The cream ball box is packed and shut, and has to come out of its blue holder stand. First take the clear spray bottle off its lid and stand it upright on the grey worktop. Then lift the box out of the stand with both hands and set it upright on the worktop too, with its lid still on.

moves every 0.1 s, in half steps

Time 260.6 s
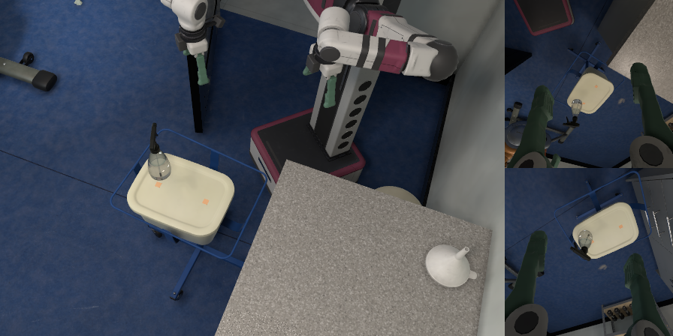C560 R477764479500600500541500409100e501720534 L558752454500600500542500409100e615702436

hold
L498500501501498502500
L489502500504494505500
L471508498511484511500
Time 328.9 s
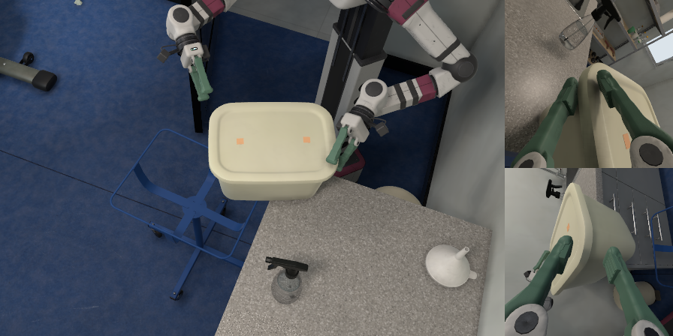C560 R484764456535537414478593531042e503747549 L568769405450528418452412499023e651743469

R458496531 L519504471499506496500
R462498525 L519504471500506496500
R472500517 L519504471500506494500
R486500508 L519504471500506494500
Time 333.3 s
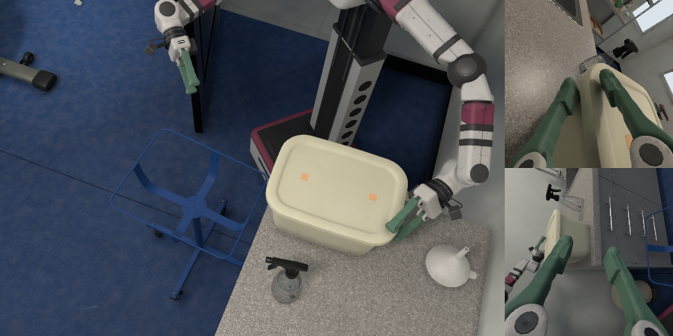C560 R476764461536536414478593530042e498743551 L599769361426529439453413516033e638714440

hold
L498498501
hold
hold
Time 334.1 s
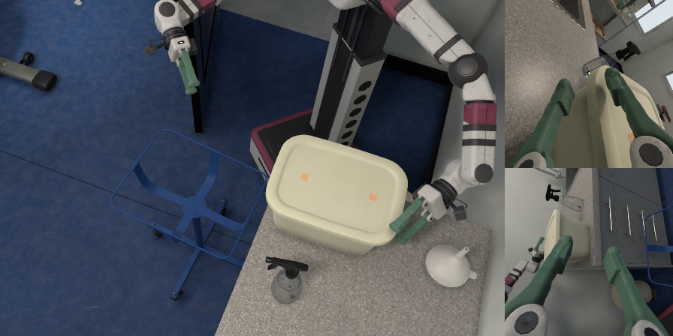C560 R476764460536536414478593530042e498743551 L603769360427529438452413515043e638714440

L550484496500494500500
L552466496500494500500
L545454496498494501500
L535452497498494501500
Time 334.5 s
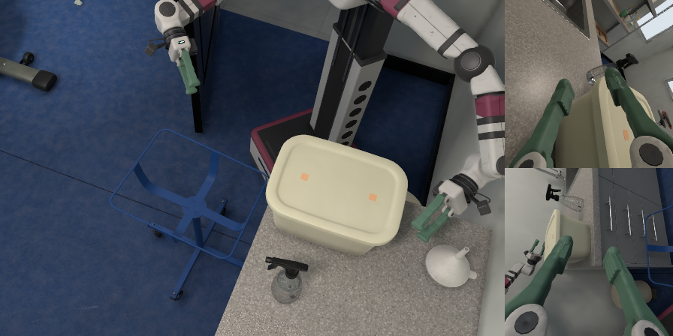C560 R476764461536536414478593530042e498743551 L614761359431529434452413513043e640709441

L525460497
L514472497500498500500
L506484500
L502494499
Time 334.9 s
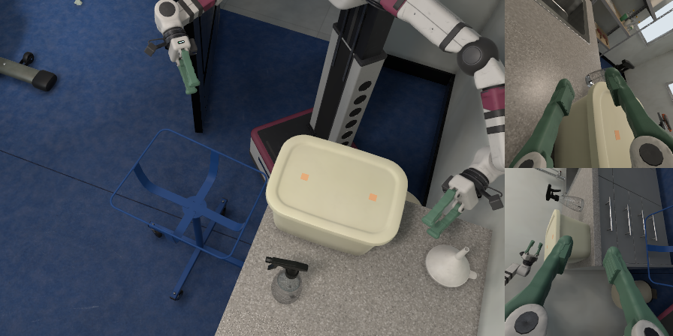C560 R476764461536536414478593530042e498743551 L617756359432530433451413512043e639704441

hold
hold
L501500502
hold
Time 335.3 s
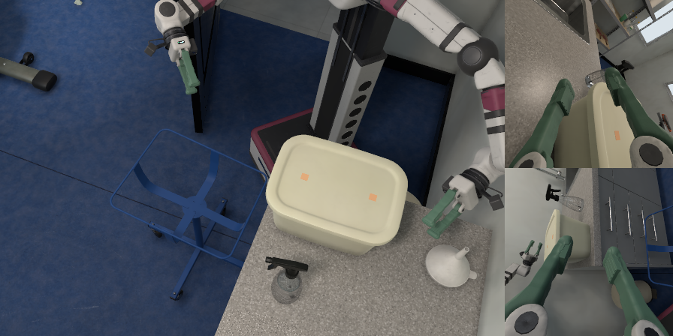C560 R476764461536536414478593530042e498743551 L617756359432529433452413512043e639704441

hold
hold
hold
hold
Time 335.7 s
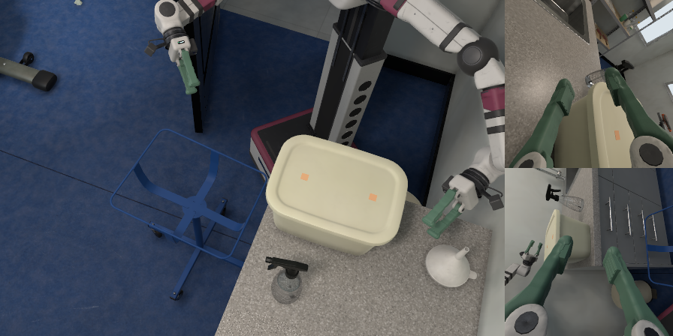C560 R476764461536536414478593530042e498743551 L617756359432529433452413512043e639704441

done
